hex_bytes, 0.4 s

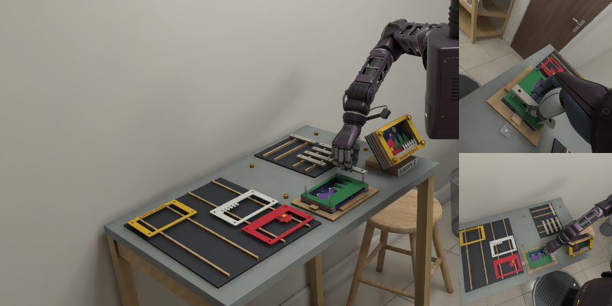R 257 760 1473, 5 100 -3, -65 0 -76, 12, tips 13 28 105, 18 53 105, 3 52 105, -10 50 102, -24 48 92. Base. Camera 834, -5 42 91, 99 11 0

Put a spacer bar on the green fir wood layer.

8047F885580A81A7E2FFF7F27FC801800800800800800800800800800800800800800800800
